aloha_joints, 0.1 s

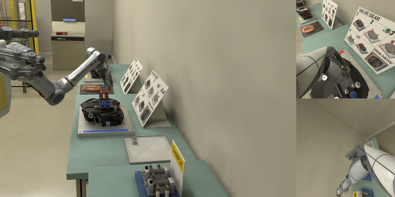R joints 75 70 -19 135 -120 90 -12, 528 -141 673, 67 74 -5, 66 -63 -40, 104, tips 9 -10 133, 25 112 135, 7 113 135, -11 113 131. L joints -17 42 73 94 35 -100 62, 134 863 233, 51 -19 -84, 29 -88 38, 12, tips 16 -31 122, 18 -70 124, 7 -47 75, -11 -44 67. Torso joints 830. Base. Camera 989 -608 790, -36 87 -35, 92 40 5
[-0.301, 0.729, 1.277, 1.646, 0.612, -1.740, 1.080, 0.11, 0.016, -0.031, 0.122, 0.018, -0.070, 0.124, 0.007, -0.047, 0.075, -0.011, -0.044, 0.067, 1.307, 1.223, -0.325, 2.352, -2.086, 1.575, -0.206, 1.00, 0.009, -0.010, 0.133, 0.025, 0.112, 0.135, 0.007, 0.113, 0.135, -0.011, 0.113, 0.131, 0.830, 0.000, 0.000, 0.000]

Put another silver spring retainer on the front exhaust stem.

[-0.358, 0.784, 1.361, 1.505, 0.668, -1.714, 1.008, 0.08, 0.017, -0.032, 0.122, 0.018, -0.068, 0.123, 0.007, -0.047, 0.075, -0.011, -0.044, 0.067, 1.307, 1.223, -0.325, 2.352, -2.087, 1.576, -0.206, 1.00, 0.009, -0.010, 0.133, 0.025, 0.112, 0.135, 0.007, 0.113, 0.135, -0.011, 0.113, 0.131, 0.830, 0.000, 0.000, 0.000]
